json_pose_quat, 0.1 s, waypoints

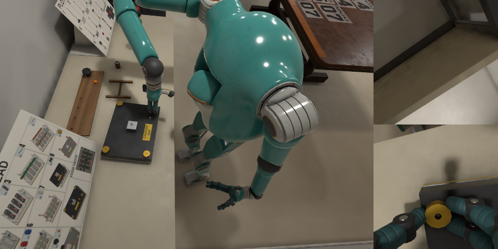R 290 -97 825, 0 0 -100, 43 90 0, 18, tips 0 -17 145, 12 18 146, -12 18 146. L 102 323 610, 97 -19 14, 7 81 58, 126, tips 0 75 145, 12 -74 147, -12 -74 147. Base. Camera 380 392 1544, -24 -44 -86, -95 30 12
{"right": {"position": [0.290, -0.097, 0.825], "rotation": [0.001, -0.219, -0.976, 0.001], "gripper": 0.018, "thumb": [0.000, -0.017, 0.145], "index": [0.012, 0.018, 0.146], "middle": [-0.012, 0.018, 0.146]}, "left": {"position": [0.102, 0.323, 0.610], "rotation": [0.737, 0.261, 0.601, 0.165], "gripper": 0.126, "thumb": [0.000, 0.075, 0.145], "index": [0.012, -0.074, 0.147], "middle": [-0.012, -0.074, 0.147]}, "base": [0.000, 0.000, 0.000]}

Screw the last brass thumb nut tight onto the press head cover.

{"right": {"position": [0.291, -0.097, 0.825], "rotation": [0.001, -0.437, -0.900, 0.001], "gripper": 0.002, "thumb": [0.000, -0.009, 0.143], "index": [0.012, 0.010, 0.144], "middle": [-0.012, 0.013, 0.145]}, "left": {"position": [0.101, 0.323, 0.610], "rotation": [0.736, 0.263, 0.601, 0.164]}}
